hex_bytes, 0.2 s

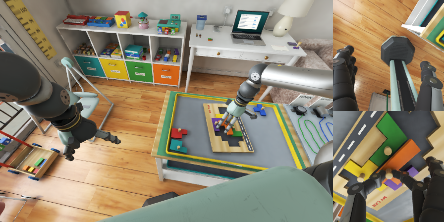R 348 633 425, -5 100 -4, -66 -6 -75, 7, tips 0 -12 144, 23 78 145, 0 12 145, -23 82 144. L -248 439 190, 0 100 0, 97 0 25, 126, tips 0 76 145, 23 -74 147, 0 -74 147, -23 -74 147. Base. Camera 695, 0 79 61, 100 0 0

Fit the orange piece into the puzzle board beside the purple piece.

7FD80181E82282881FFFF800800800800800800800800800800800800800800800800800800000800800800800800800800800800800800800800800800
